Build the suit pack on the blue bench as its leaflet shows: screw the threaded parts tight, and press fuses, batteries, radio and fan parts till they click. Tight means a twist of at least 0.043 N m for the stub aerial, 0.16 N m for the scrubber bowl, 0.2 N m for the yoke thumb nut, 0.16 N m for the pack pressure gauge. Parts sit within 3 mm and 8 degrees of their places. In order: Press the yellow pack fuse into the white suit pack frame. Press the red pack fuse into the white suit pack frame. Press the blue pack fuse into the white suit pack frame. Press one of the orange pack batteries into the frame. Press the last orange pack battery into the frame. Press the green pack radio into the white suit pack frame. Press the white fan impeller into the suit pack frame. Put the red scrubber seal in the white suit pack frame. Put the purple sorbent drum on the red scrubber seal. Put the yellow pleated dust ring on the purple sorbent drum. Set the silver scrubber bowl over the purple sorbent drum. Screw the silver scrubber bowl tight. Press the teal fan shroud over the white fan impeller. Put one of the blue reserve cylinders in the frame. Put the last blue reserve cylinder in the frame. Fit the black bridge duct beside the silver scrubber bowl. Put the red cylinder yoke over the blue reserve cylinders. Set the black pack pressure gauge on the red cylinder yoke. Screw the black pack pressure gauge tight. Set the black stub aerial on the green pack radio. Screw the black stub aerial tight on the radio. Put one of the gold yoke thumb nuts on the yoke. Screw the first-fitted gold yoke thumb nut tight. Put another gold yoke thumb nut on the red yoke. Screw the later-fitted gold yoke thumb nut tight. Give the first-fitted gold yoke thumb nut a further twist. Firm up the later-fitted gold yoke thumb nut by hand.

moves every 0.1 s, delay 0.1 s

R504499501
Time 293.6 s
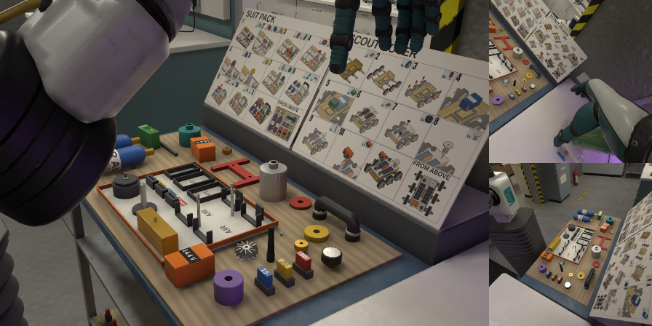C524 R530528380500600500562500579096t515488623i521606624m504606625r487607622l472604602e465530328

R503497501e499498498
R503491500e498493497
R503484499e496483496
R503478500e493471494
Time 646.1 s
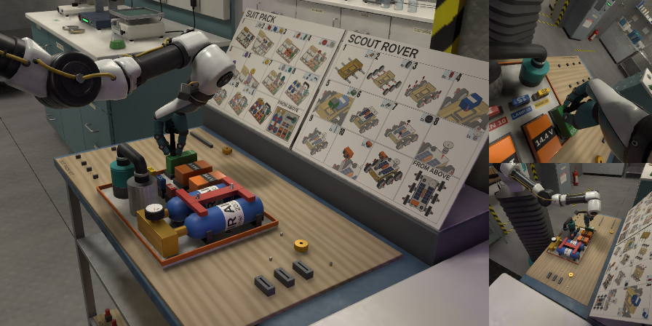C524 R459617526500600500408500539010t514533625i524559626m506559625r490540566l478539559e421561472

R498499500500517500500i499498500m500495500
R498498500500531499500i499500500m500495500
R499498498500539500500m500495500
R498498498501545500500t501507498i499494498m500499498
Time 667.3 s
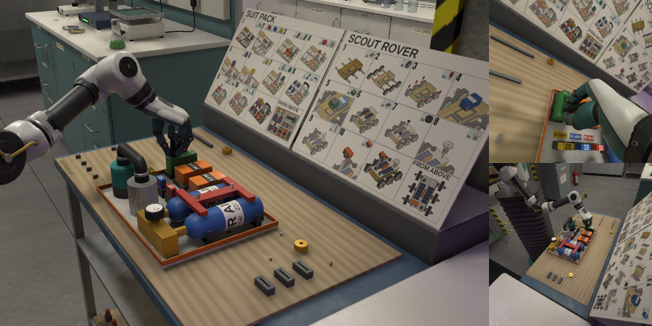C524 R459618526500600500596500529005t515535624i524554626m506555625r490542556l478542551e388590457

R499498500500517500500
R498498500500532500500
R498498500500524500500
R498498500500509500500
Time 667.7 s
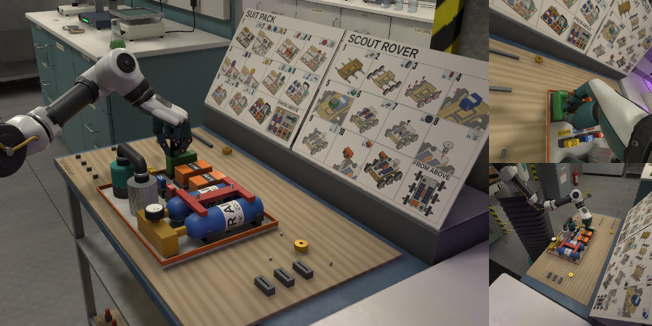C524 R459617526500600500600500502005t514535624i524555626m506556625r490542556l478542551e386589463

hold
hold
R499498500500517500500
R499498500500532500500
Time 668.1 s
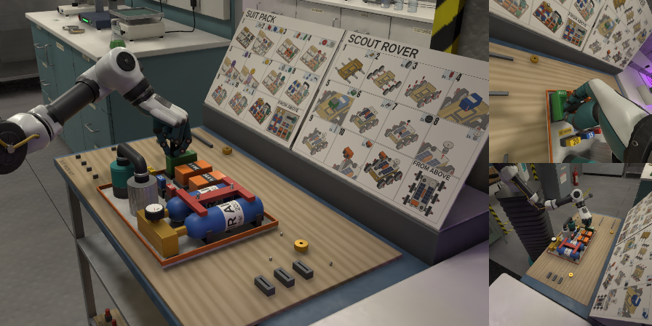C524 R459618526500600500600500496005t515535624i524555626m507555625r490542556l478542551e386588464

R498498500499525500500
hold
hold
hold
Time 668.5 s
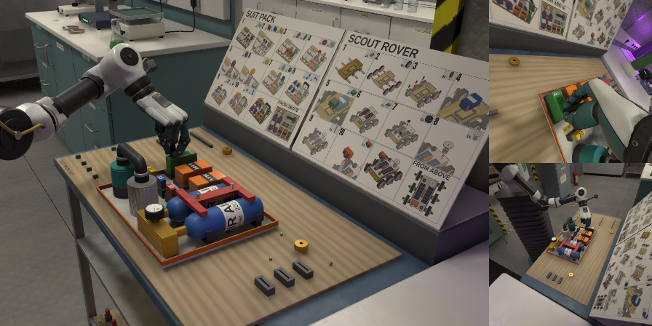C524 R459618526500600500595500467005t514535624i524555626m507556625r490542556l478542551e387584472

R499498500501517500500
R499498500500532500500
R498498500500525500500
R498498500500509500500
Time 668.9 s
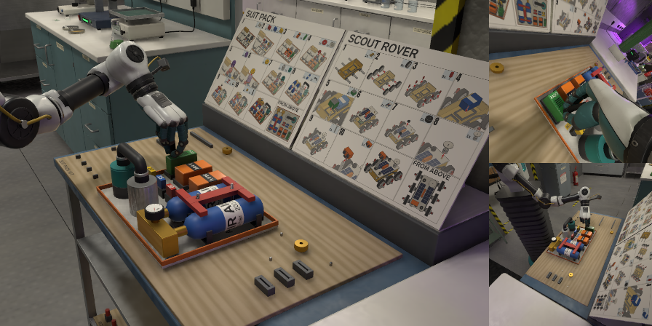C524 R459618526500600500582500443005t514535624i524555626m507556625r490542556l478542551e388581477

hold
R499497500500500500500
hold
R498498500
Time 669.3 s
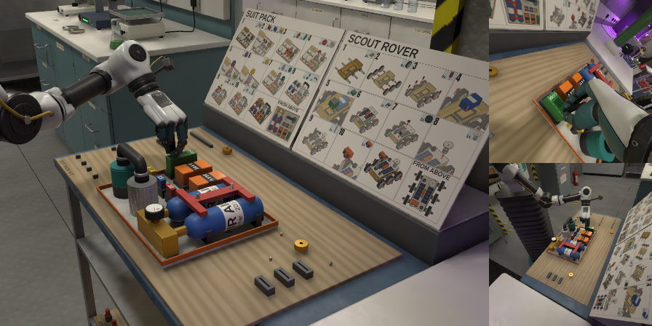C524 R459618526500600500580500440005t514535624i524555626m507556625r490542556l478542551e389579479

R498498500500503500500
R499498500500517500500
R499498500500530500500
R498498500500523500500t504514495i498491496r500501500
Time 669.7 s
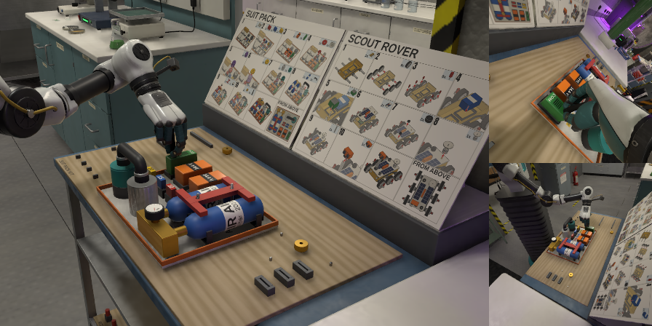C524 R459618526500600500569500428005t514535624i524555626m507556626r490542556l478542551e390577481

R498497500500510500500
R498497499
hold
Rt504511497i499494498m499494498
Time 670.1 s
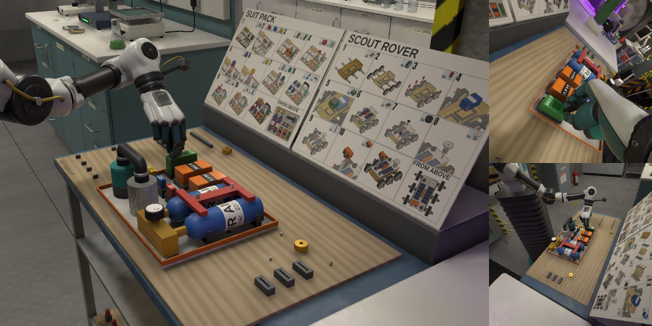C524 R459618526500600500557500418005t514535624i524554626m507556626r490543556l478542551e393573485

R499498500500499500500t501504499i499498499m500498499
Rt500499500i500501500m500501500
R498498499500499500500t500497500i500503500m500503500
R498498499500495500500t500495500i500505500m500505500
R499498500500477500500t501493500i500510499m500509499r500498503l500499504
